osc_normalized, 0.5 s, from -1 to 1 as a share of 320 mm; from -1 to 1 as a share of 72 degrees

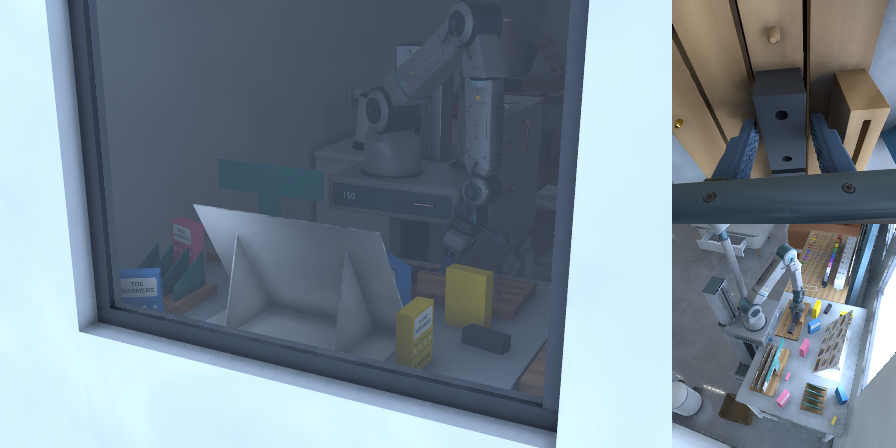R 276 234 830, 0 -35 -94, 100 0 0, 45. Base. Camera 2007 884 1507, -84 -45 -29, -47 88 -1

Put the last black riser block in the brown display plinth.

[0.011, 0.010, 0.223, 0.010, -0.001, -0.006, 0.18, 0.000, 0.000, 0.000]
